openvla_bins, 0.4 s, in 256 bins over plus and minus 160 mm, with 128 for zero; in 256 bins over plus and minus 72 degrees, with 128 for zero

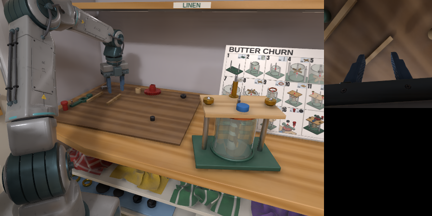R -207 -86 978, -5 87 49, 86 -22 47, 47. Base. Camera 390, 0 -91 -42

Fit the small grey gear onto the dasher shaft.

94 107 177 129 121 125 109 128 128 128
